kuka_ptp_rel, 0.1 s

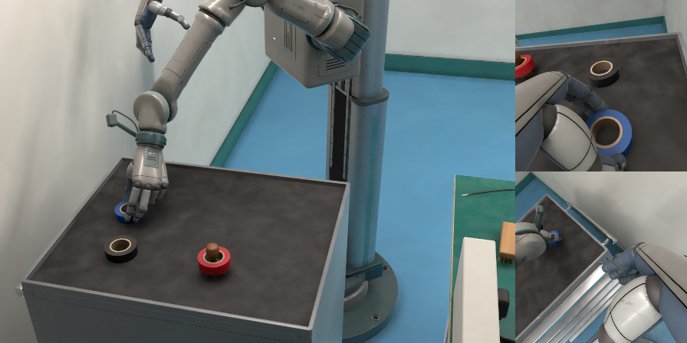R joints 142 45 59 113 119 55 -112, 457 25 246, -33 76 -57, 85 -2 -52, 93, tips 15 -10 122, 21 103 119, 4 105 123, -13 105 119, -28 101 98. L joints 130 -5 -11 86 -46 -31 143, 670 338 21, 40 -6 -91, -14 -99 1, 54, tips 15 -12 122, 24 -81 123, 6 -81 123, -8 -30 73, -17 -31 65. Torso joints 677. Camera 903 1528 873, -34 -76 -55, -90 43 -3

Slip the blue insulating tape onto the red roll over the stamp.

L: GRIP(39.2)
L: SET_ring({ring_x 0.1, ring_y 0.3, ring_z -1.0})
L: SET_little({little_x -0.1, little_y 0.5, little_z -1.3})
